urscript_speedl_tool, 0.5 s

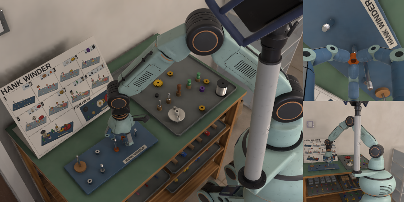R -105 1114 762, 1 100 0, -42 0 -91, 13, tips 0 -15 132, 12 7 132, -13 7 132. Base. Camera 1162, 0 76 65, 100 0 0

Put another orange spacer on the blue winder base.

speedl(in_tool([0.003, 0.001, 0.015, 0.00, 0.00, 0.00]), a=5)
rq_move(255)
set_thumb([0.000, 0.000, 0.000])
set_index([0.000, 0.000, 0.000])
set_middle([0.000, 0.000, 0.000])
set_base([0.000, 0.000, 0.000])
